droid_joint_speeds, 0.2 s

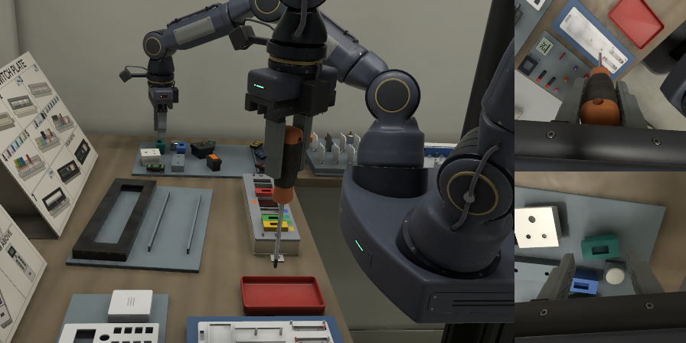R joints 21 51 -12 54 -9 65 143, 566 -484 70, 0 0 -100, 21 -98 0, 56. L joints -41 1 -35 105 -20 77 -41, 364 251 281, 0 0 -100, -79 -61 1, 33. Torso joints 505. Base. Camera 481 869 529, -12 -91 -38, -99 10 7

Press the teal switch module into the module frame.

[0.06, 0.13, 0.01, -0.03, 0.03, -0.10, -0.05, 0.49, 0.00, 0.00, 0.00, 0.00, 0.00, 0.00, 0.00, 1.00, 0.000, 0.000, 0.000, 0.00]
